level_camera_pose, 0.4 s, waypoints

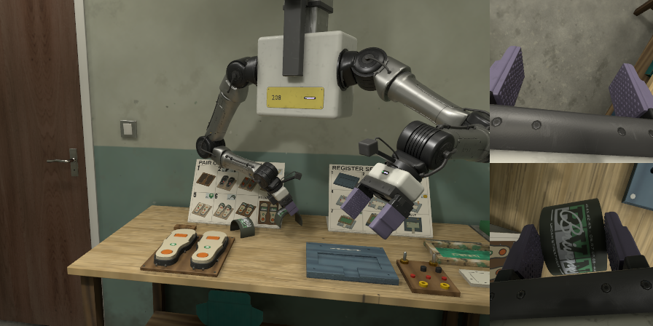R 183 442 1385, 57 81 15, 25 0 -97, 65. L 223 222 640, -62 77 -14, -21 0 98, 94. Base. Camera 576, 0 19 98, 100 -1 0
R546610596557581515525500403065 L556555410438577486479500598094 B500500500

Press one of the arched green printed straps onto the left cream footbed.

R524608593541580543572500431056 L556555410438577486479501598094
